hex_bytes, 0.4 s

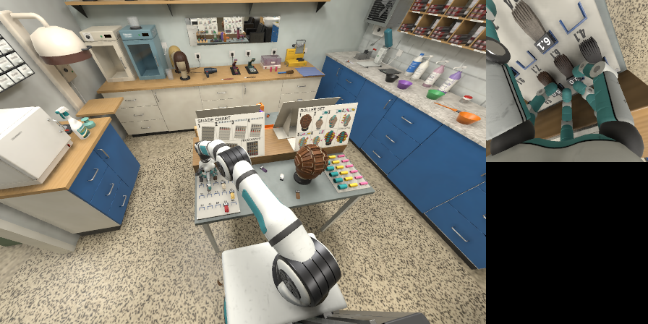R -223 868 661, 0 100 0, -18 0 98, 90, tips 0 -119 127, 26 -7 146, 12 14 144, -13 18 146, -26 -7 146. Base. Head -11 48. Camera 906, 0 75 67, 100 0 0

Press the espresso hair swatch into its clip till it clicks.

8008038478008008005EF8008008008008008007FB8948138008008008037F1802800800800800800
